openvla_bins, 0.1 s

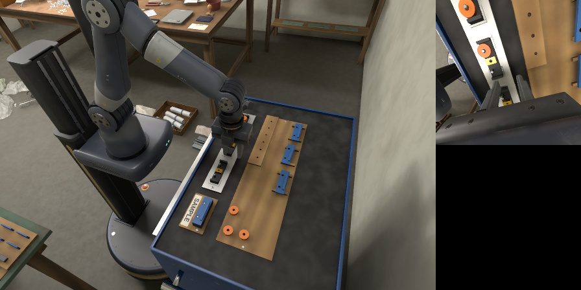R 47 22 830, 7 66 75, 92 24 -30, 36. Base. Camera 678, -7 -67 -74

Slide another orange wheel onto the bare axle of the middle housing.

127 146 113 128 128 128 84 128 128 128
